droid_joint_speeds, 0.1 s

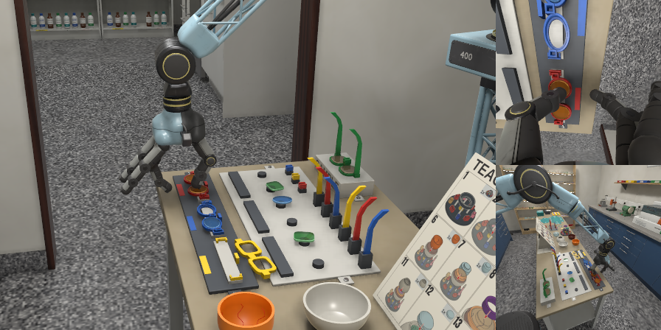R joints 12 66 -7 69 8 48 -3, 852 -214 38, -3 1 -100, 96 -28 -3, 42, tips 0 -34 174, 30 124 158, 0 32 178, -30 124 158. Torso joints 664. Base. Camera 1350 908 630, -47 -78 -41, -86 50 3

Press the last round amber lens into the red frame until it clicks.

[0.00, -0.11, 0.00, 0.07, -0.01, 0.03, 0.00, 0.71, 0.000, 0.000, 0.000, 0.000, 0.000, 0.000, 0.000, 0.000, 0.000, 0.000, 0.000, 0.000, 0.000, 0.000, 0.000, 0.00]
